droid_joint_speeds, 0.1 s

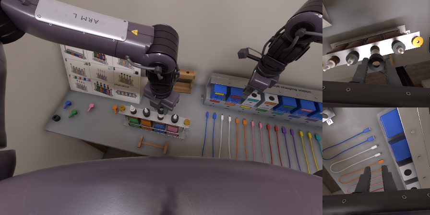R joints 126 65 -129 112 -79 11 76, 429 -334 227, 0 0 -100, 84 -55 0, 22. L joints 108 12 -109 110 -70 12 154, 377 -6 200, 0 1 -100, -55 -83 0, 31. Torso joints 807. Base. Camera 121 -3 679, 48 -1 -88, -1 -100 0

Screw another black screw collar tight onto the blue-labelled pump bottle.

[0.00, -0.01, 0.00, 0.00, 0.00, 0.00, 0.00, 0.80, -0.10, -0.01, -0.06, 0.00, 0.05, -0.11, 0.00, 0.78, 0.000, 0.000, 0.000, 0.00]
